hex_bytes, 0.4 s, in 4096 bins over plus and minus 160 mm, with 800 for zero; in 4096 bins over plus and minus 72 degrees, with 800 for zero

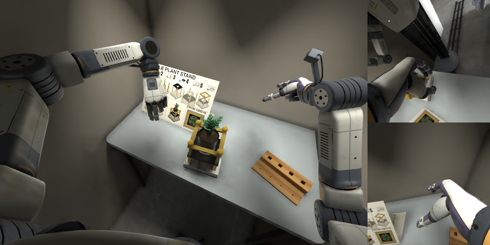R 334 344 452, -45 72 53, 77 0 64, 95, tips 15 -9 124, 23 99 127, 6 102 126, -10 40 66, -21 39 59. L -118 420 424, 0 100 0, -23 0 97, 36, tips 15 -22 124, 24 -72 125, 6 -72 125, -10 -40 66, -21 -39 60. Base. Camera 1499, 0 75 66, 100 0 0

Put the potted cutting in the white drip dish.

856AB07507A781786102E800800800800800800800800800800800800800800800800800800800800800A0B800800800800800800800800800800800800800800800800800800
